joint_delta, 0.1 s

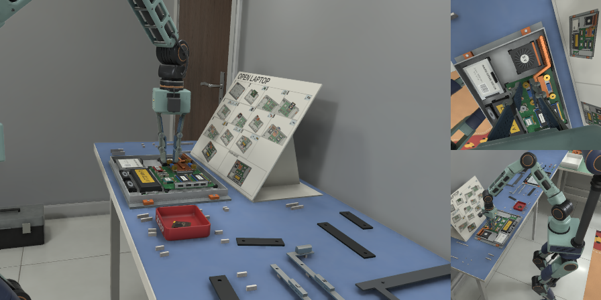R joints 36 44 37 104 -36 45 -46, 519 -70 44, 0 0 -100, 92 -40 0, 21. Torso joints 363. Base. Camera -89 -987 329, 65 73 -23, 76 -65 7

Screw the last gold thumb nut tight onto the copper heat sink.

R540524557499446523263500 B500500500
